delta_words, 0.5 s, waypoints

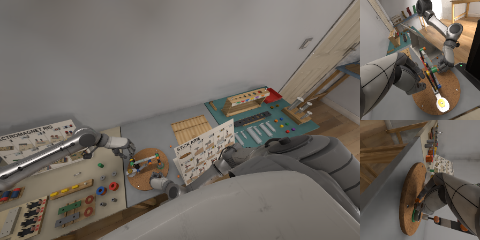R -139 823 199, -11 66 74, -99 0 -15, 2, tips 16 38 134, 17 64 136, 7 48 73, -11 45 64. L -286 642 248, 8 98 -20, -94 0 -35, 11, tips 16 -37 134, 25 -64 136, 7 -64 135, -11 -65 131. Base. Head -24 52. Camera 857, 0 79 61, 100 0 0

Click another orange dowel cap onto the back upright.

R left 2 near 27 tipnear 2 cw 18 close 1t500504499i501495499m500500500r500500500 L left 1 tipnear 1 open 1t500500500i500500500m500500500r500500500 B500501500 E496502
